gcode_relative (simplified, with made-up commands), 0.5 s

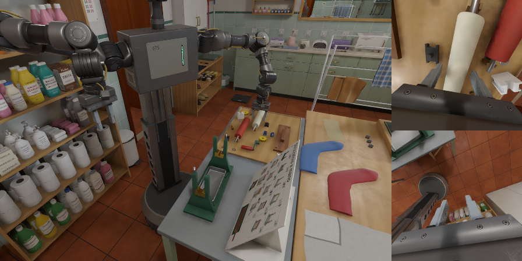R 349 -390 1231, 0 0 -100, 34 -94 0, 42. L 279 576 880, -1 0 -100, -87 -49 1, 67. Base. Camera 1070 -481 1614, -69 46 -55, 57 82 -3

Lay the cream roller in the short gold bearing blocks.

T2 G91 G1 X-0.4 Y0.0 Z-3.9 A0.0 B0.0 C0.0 S27.2
